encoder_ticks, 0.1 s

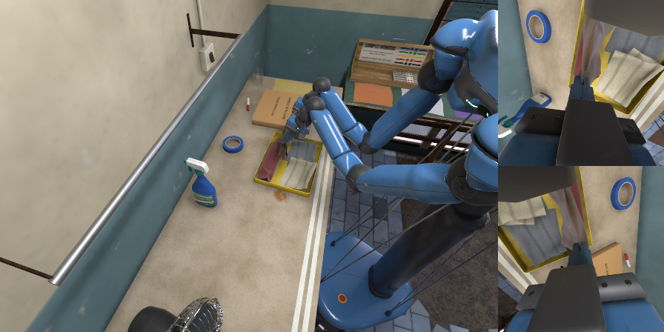R joints 21 11 120 12 -108 -100, 517 -342 1034, 42 5 -91, 90 -11 41, 3. L joints -49 36 79 -15 -96 -49, 528 -218 1035, 41 -7 -91, -91 6 -42, 4. Torso joints 742. Base. Camera 458 674 1845, 18 -64 -75, -97 -26 -1
2291,2171,3416,2183,818,915,3,1486,2459,2952,1873,961,1491,4,742,0,0,2048

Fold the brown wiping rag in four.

2285,2170,3420,2178,817,918,0,1489,2454,2961,1875,959,1489,1,742,-1,-28,2048
